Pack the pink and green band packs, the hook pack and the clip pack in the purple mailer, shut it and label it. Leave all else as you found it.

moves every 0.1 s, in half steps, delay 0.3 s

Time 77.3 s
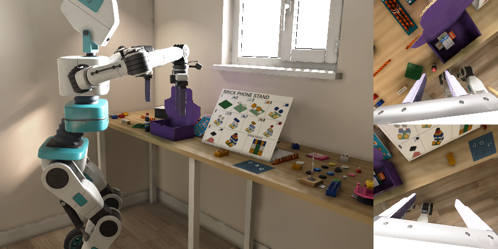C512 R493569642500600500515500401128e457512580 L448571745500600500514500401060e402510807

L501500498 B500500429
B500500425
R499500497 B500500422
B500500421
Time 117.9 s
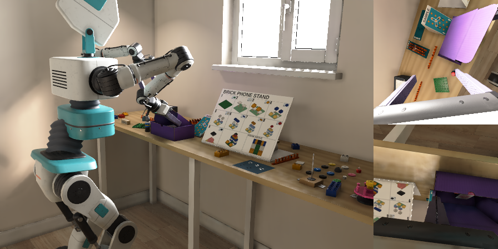C512 R492594704562559551437499577002e495509631 L454562757532591527467537413128e364511768

L570500428510526506500e580484458
L568500429510526506500e576484453
L557506432508524505500e564492457
L541516438507518504500e553500464
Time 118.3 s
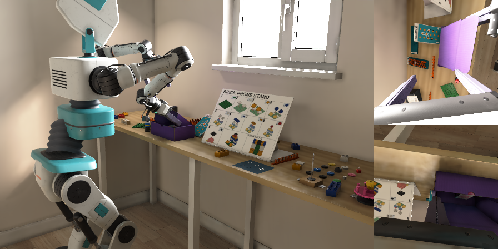C512 R492594704562559552437499577002e495509631 L468559746532591527444541428128e381508762

L518526452503510502500e532506480
L501528468
L495518485
hold
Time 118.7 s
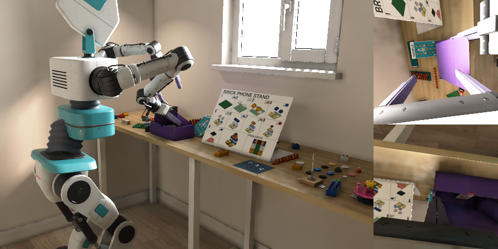C512 R492594704562559552437499577002e495509631 L481562729532591527430542442128e397506751

L500502500
hold
R500500500502500501540 L500500500
R500500500502500501540
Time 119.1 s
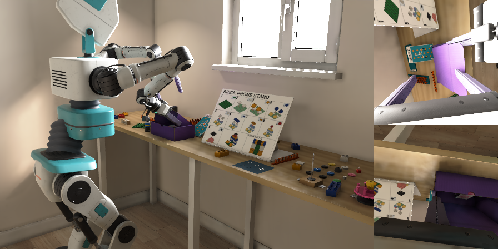C512 R492594704562559552437499577002e495509631 L481565727532591527430542443128e397507751

R500500500500500500540
R500500500500500500540
R500500500500500500540
R500500500500500500540
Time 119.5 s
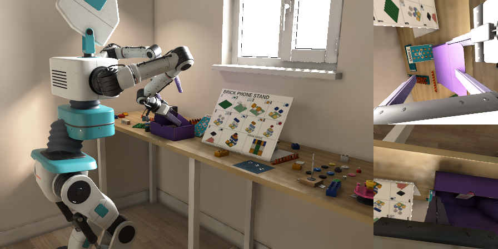C512 R492594704562559552437499577006e495509631 L481565726532591527430542443128e397507751

R500500500500500500533
hold
R497498498
R484490483496500507500
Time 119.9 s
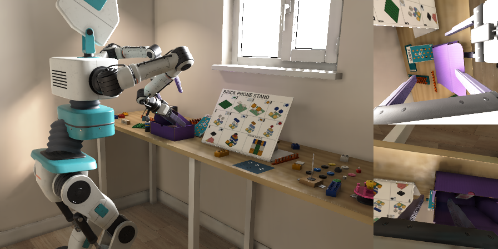C512 R492594704562559552437499577086e495509631 L481565727532591527430542442128e397507751

R475478464489502514500
R483472445486506522500e506456440
R499472433487512529500e510456412
R525476426490518536500e514470379
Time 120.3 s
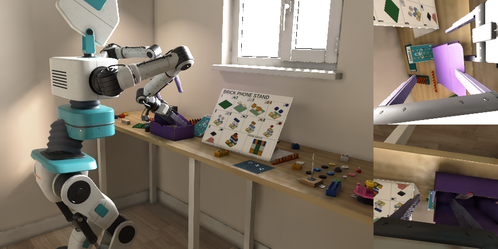C512 R489593702560562550437498578100e496506627 L481565727532591527430542442128e397507751

R546482425492524540500e512488364
R548488445496530540500e505500393
R538494469497534538500
R524500491498538534500
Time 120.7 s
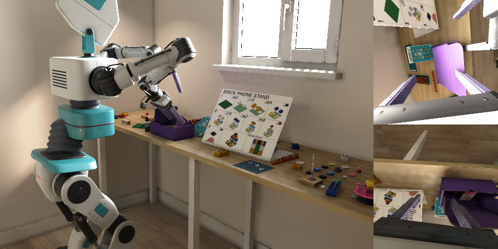C512 R490588689550577540444493583100e498500611 L481565727532591527430542442128e397507751

R515502507500542531500
R509506515499544528500
R508506521499544528500
R509506524502542527500
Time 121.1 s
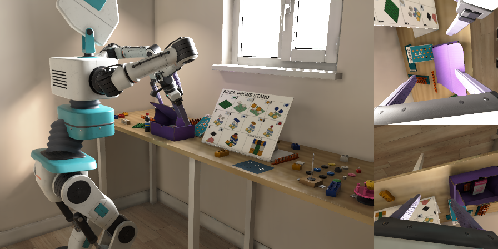C512 R499586681534590528470482594100e499501595 L481565726532591527430542442128e397507751

R509506524502542527500
R509506524501542529500e502508527
R506506525501542529500
R508504526502544527500
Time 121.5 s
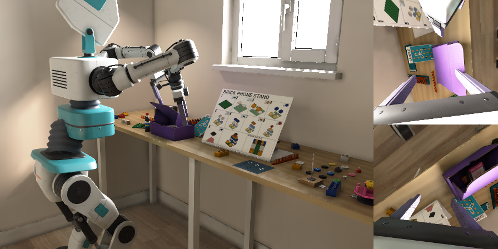C512 R501587686520596518511479597100e500504603 L481565726532591527430542442128e397507751

R508504526502542527500
R508504526502542527500
R506504525502542527500 L498504499
R503506525502540527500 L487520490
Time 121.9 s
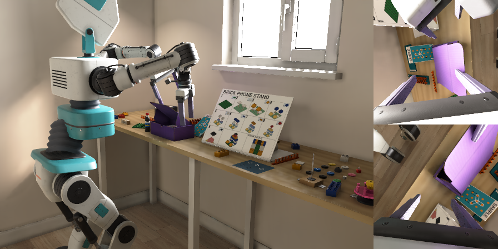C512 R502588691506599515542484589100e500505608 L481565726532591527430542442128e397507751

R499510525501536524500 L477540481
R490520531500522514500 L472554478502500497500
R481530538501508506500 L473560479507500493500
R482534529 L478566482508500491500
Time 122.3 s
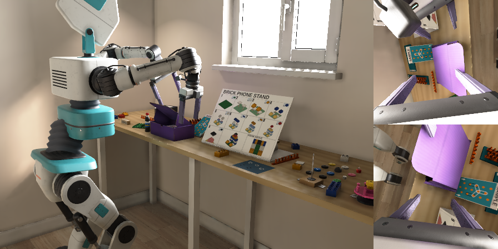C512 R503589697488598517573497569100e502511613 L479568725532591527430542442128e397509752

R489532517 L484566488508500491500
R496530507501500498500 L487564490507500493500e506520501
R499528502 L489558491506500494500
R501518498 L493550493506500494500
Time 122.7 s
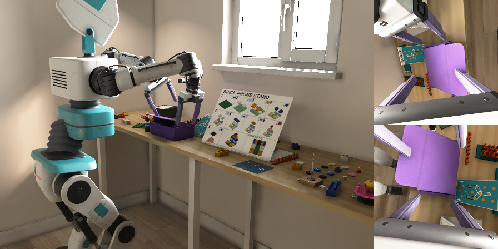C512 R500595703484597518577501564100e501514618 L474579721537588530432548444128e397513754

R501514498 L498544496503502495500
L500540500502502497500
L501526503
L493510496495498508500
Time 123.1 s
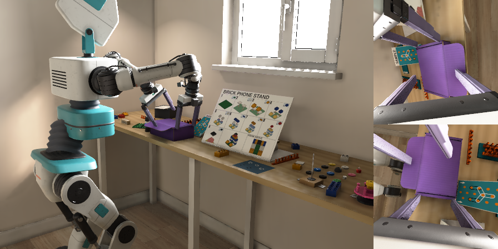C512 R499599704484597519577500564100e501516619 L472592719543583536436556447127e399518754

L484500488487498518500
L486486482478500528500
L490476478470500538500
L502474478466500540500
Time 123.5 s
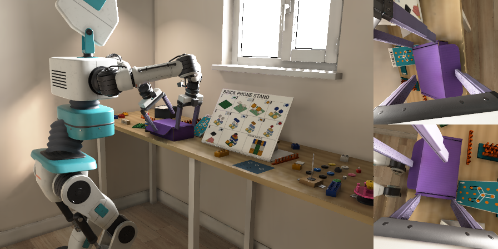C512 R499599704484597519577500564100e501516619 L471595719542584535435554447127e400520754

L512476481467500538500
L514480485473500533500
L511484490481500523500
L508492495490500513500
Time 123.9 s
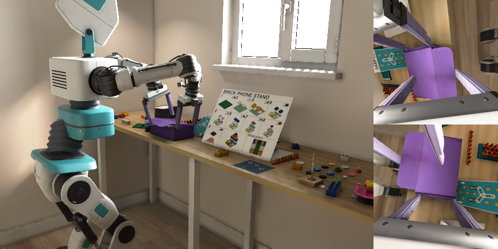C512 R499599705484597519577500564100e501516619 L469590714515598513424519437128e402520751

hold
L502500501
hold
hold
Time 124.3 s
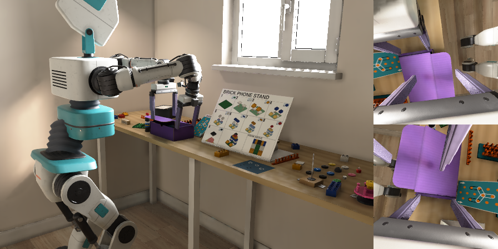C512 R499599705484597519577500564100e501516619 L471587712500600500423500436128e406521748

hold
L502502501
hold
L502502501
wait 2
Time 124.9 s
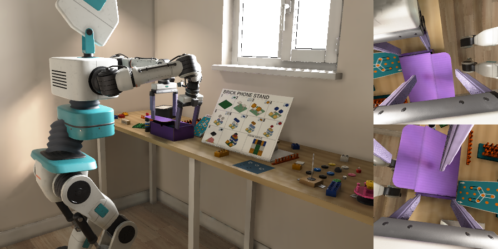C512 R499599705484597519577500564100e501516619 L472587712500600500423500436128e406521748

L506516506499500502500
L510528511
L514520516500498500500e504506498
L520504517502498497500e502494497
L525496520503500495500
L528496522503500495500
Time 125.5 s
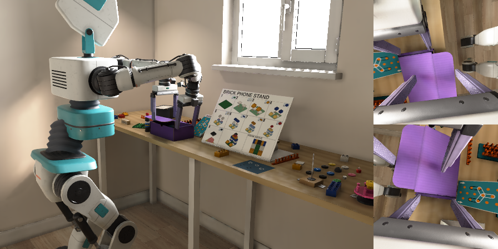C512 R499599705484597519577500564100e501516619 L473591713499600500423499436128e407523748

L529500525503498495500
L528504522504498493500
L528512522505498492500
L528516520506498490500
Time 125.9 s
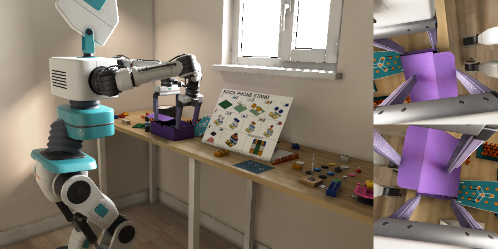C512 R500598705484597520578500563099e501516619 L476590717501600501423501437128e408522746

L524520518508498491500
L521518515507498493500
L514512511504498493500
hold
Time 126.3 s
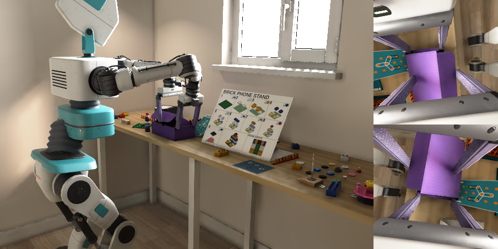C512 R500599705485597520578499563100e501516619 L480593720504600503423505437128e408523746

hold
hold
L503502502501498498475
L502502501502498497500
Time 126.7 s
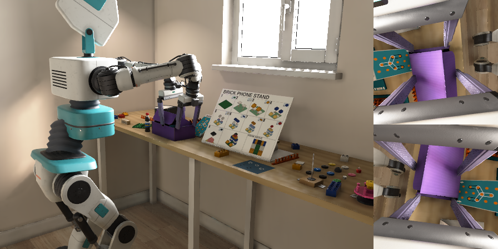C512 R500599705485597520578499563100e501516619 L483595722507600506423510437128e408524746

hold
hold
hold
hold
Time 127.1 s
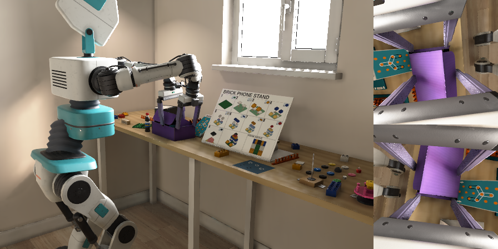C512 R500599705485597520578499563100e501516619 L483595721508599507424511436118e408524746

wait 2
R500488493502496504460
R505462492510496511460
R515428502522498518460
R516414512530498523500
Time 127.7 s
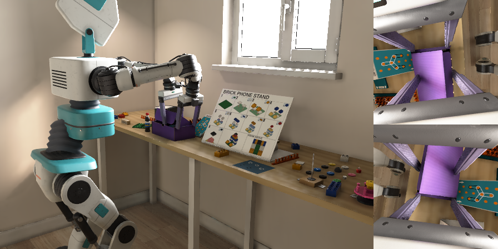C512 R500598705484597520578500563100e502516618 L483595722509599508424512436104e408524746

R504426528531500526460
R490448543526500523460
R469478554516500512460
R455506557507500504460
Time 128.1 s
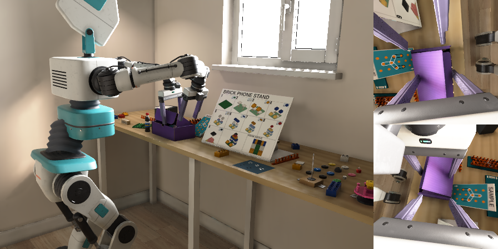C512 R502583706470589536577500564066e504518609 L483595722509599508424512436104e408524746

R462526542502500501460
R480536521500500500470 L500502500499500502500
R491530504 L500504500497500505500
R493522496 L500506500494500506500
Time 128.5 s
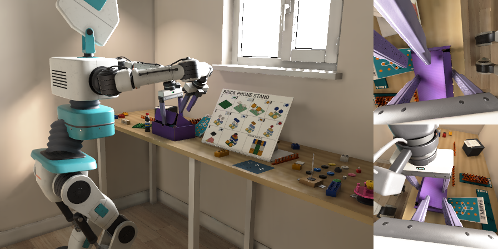C512 R496580716463582544576500565030e503520613 L483595722509599508424512436104e408524746

R493516493 L498508499494500506500
R491520492 L500510500493500507500
R493522493e500498496 L502510501493500507500
R494518494 L502508501494500506500
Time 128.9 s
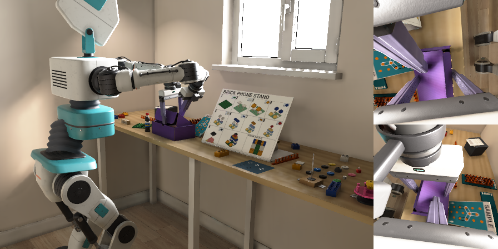C512 R493585718463582544577499564000e503523614 L483595722508600507424510436104e409525746

R494518494
hold
hold
hold
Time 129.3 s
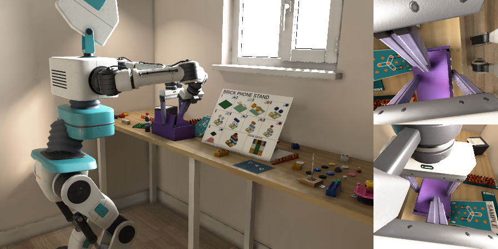C512 R492587717464581545577499564000e504522614 L483595722504600504423506436103e410525745

R502502501500500500500 L502502501500500500500
hold
hold
hold
hold
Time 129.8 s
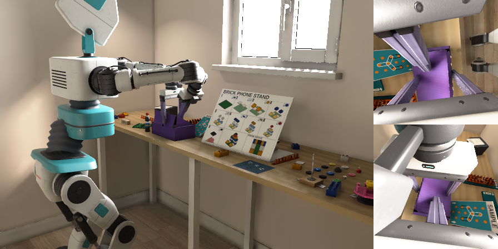C512 R492587717464581546577498564000e504522613 L483595722504600504423506436104e410525745

R497514498497500501500 L502506501497500501500
R496522495494500501500 L502508501496500502500
R496522495
R496520495496498500500
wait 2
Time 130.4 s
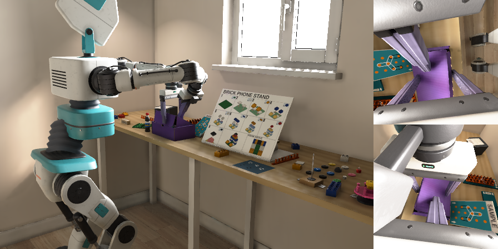C512 R492588717463581545577499564000e504522614 L483595722504600503423505436104e410525745

R524506477497502501500 L502510501497500501491
R545494462497506501500 L506508499
R544498464 L519506484505502496500
L536502461508506491500
L528500466504506493500
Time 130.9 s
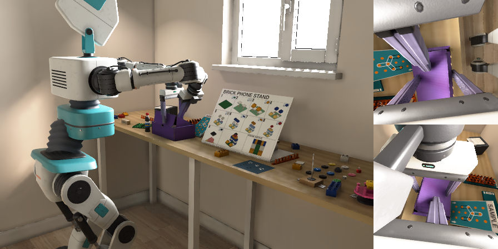C512 R493587716463581546577499563000e504522612 L483595721505600503423505436104e410525745

L513500487
hold
R500500500
R501502498
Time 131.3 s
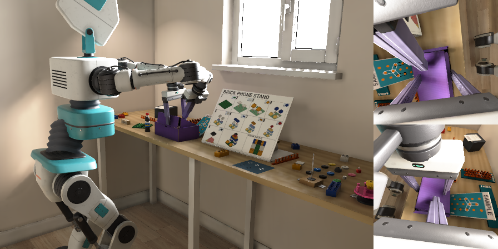C512 R498587712464582545579500562000e504522609 L488595716509599507422512439095e413525740

R499508497
R498514499
R497516498 L500502500499500502500
R497516498 L500502500498500503500
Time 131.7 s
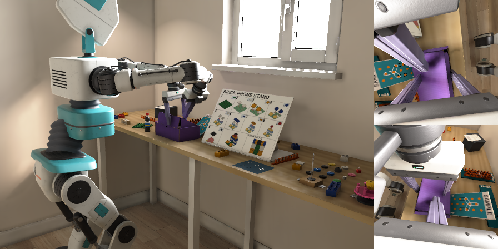C512 R498587712465582545579500562000e504522609 L488595716509599507422511439095e413525740

R497514498
hold
hold
hold
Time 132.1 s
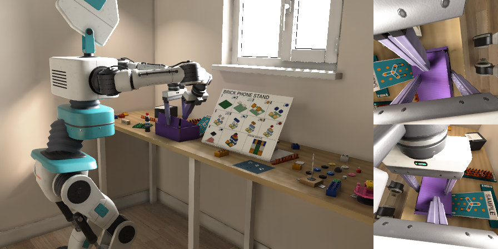C512 R498589711465582545579500562000e504523608 L488595716508600506422510439095e414526740

L500498500500500500521
R502506501 L497492501
R502516504 L488478497
R502530504498498499500 L478466498
R501534503 L471454505
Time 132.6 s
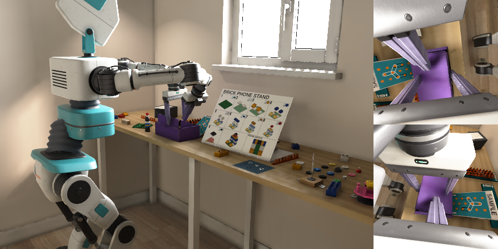C512 R498589711464582545579500562000e504523608 L488595716508600506422510439095e414526740

R500530500500498500500 L468446513e474462524
R500526500 L473450514e477464519
R500522500 L481464512e485480512
R500516500 L490482508
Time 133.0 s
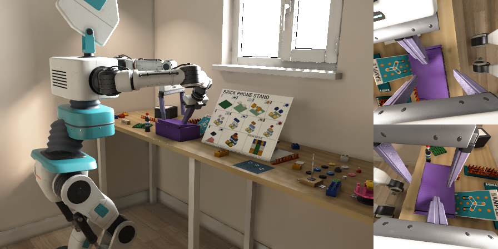C512 R498595711464582544578500563000e504525610 L483587716508600506422510439116e410522743

hold
hold
hold
R500494500 L493506526506498494460
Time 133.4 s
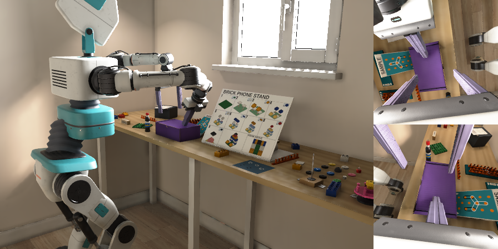C512 R498597711464582545578500563000e504527610 L479580718508600506422510439116e406517747

R500476500 L484508556514494490460
R502456501 L475508581519492484460
R505450496497500498500 L472508595522490480500
R516456482486500489500 L469512603524490480460e430496548
R529464469473498479500 L470512606524490480460e433494541
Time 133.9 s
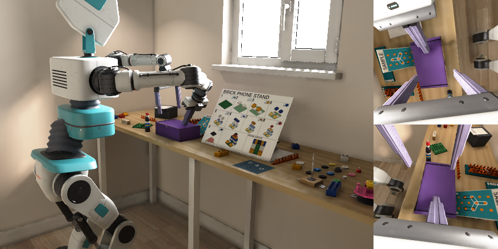C512 R498595711464582544578500563000e504526610 L478581724511599511423516438116e403517750

R537464459467498473500 L468510605524488480469
R539466460469498474500 L468508605525488478500
R532474468475498480500 L468510605525490478500
R522482476481498486500 L468510605526490481500
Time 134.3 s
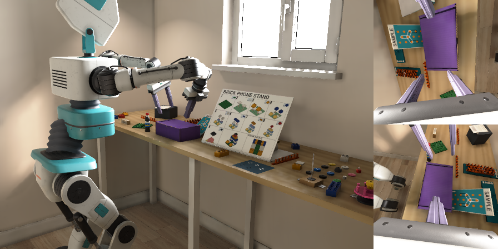C512 R502584706473591532577500564000e502514613 L470583749527591532434541437076e384516763

R513490487489500491500 L468508605526490481500
L466506604525490478500
L466506604525488478500e439522514
L466506604525488478500e444520510
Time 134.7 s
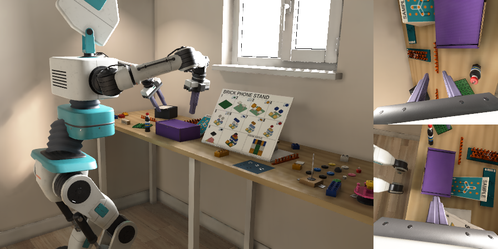C512 R508579700485597517577500564000e500508616 L464585769536580548445560442045e373519768

L467506602525490478500
L465506603527490479500
L465506603527488479500
L470508601524490480500
